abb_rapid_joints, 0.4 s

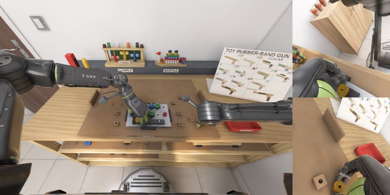R joints 100 58 -116 138 56 -102 137, 361 -285 27, -1 0 -100, 56 -83 0, 21, tips 14 29 124, 23 64 125, 6 65 126, -10 43 56, -22 42 51. L joints 107 30 -119 103 -40 55 102, 366 46 52, 0 2 -100, 59 81 1, 32, tips 15 -23 124, 24 -70 125, 6 -70 125, -10 -40 66, -21 -39 59. Torso joints 363. Base. Head 0 46. Camera 102 0 493, 69 0 -72, 0 -100 0
T_ROB_R: MoveAbsJ [100.1,58.4,-115.8,138.0,55.5,-101.8,136.7], vmax, fine, tool0;
T_ROB_R: g_MoveTo 20.6;
T_ROB_R: Set_thumb [14.5,29.0,124.0];
T_ROB_R: Set_index [23.2,64.5,125.1];
T_ROB_R: Set_middle [6.0,64.7,125.5];
T_ROB_R: Set_ring [-9.8,43.1,56.0];
T_ROB_R: Set_little [-21.9,41.8,51.0];
T_ROB_L: MoveAbsJ [107.3,29.7,-118.7,102.8,-40.0,54.6,101.6], vmax, fine, tool0;
T_ROB_L: g_MoveTo 31.9;
T_ROB_L: Set_thumb [14.6,-23.3,124.5];
T_ROB_L: Set_index [23.8,-70.4,125.1];
T_ROB_L: Set_middle [6.2,-70.0,124.9];
T_ROB_L: Set_ring [-9.7,-39.8,66.2];
T_ROB_L: Set_little [-21.5,-39.4,59.4];
Set_torso [362.9];
Set_base [0.0,0.0,0.0];
Set_head [0.1,46.0];

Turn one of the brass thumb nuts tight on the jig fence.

T_ROB_R: g_MoveTo 5.9;
T_ROB_R: Set_thumb [15.4,41.4,121.0];
T_ROB_R: Set_index [23.0,60.3,124.4];
T_ROB_R: Set_middle [6.0,57.2,122.6];
T_ROB_R: Set_ring [-9.9,43.1,55.7];
T_ROB_R: Set_little [-21.5,41.8,51.1];
T_ROB_L: MoveAbsJ [107.5,29.8,-118.9,103.1,-40.4,54.1,101.8], vmax, fine, tool0;
T_ROB_L: g_MoveTo 23.2;
T_ROB_L: Set_thumb [14.6,-28.3,124.4];
T_ROB_L: Set_index [23.8,-63.4,125.1];
T_ROB_L: Set_middle [6.2,-66.1,124.9];
T_ROB_L: Set_ring [-9.7,-39.8,66.4];
T_ROB_L: Set_little [-20.8,-39.6,58.5];
Set_base [0.0,0.1,0.0];
